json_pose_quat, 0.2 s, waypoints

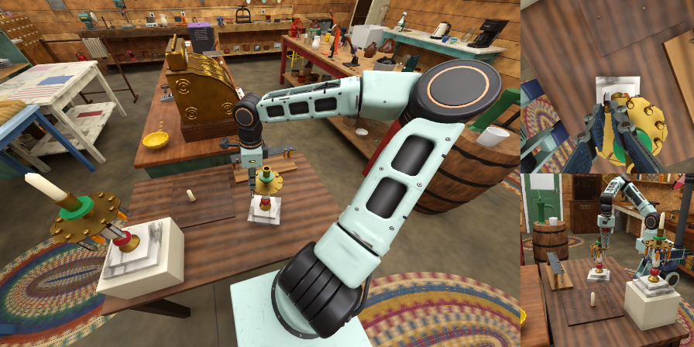R 394 35 1031, 0 1 -100, 99 -16 0, 11. Base. Camera -4 114 1523, 65 -18 -74, -27 -96 0
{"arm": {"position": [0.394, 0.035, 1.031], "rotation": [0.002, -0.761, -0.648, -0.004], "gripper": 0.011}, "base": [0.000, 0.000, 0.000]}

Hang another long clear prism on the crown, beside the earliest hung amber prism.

{"arm": {"position": [0.396, 0.028, 1.029], "rotation": [0.001, -0.761, -0.648, -0.004], "gripper": 0.007}}
